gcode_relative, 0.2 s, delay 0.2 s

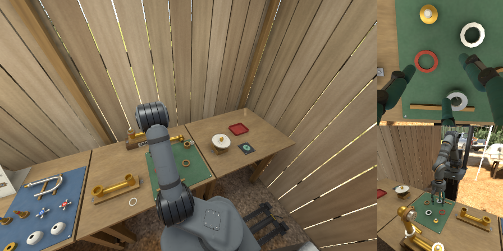R 530 101 118, 1 0 -100, 70 -72 1, 78. Base. Camera 18 135 812, 69 -31 -66, -41 -91 0

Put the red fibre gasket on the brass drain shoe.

G91 G1 X0.6 Y2.2 Z-4.1 A0.0 B0.3 C0.2 S78.0
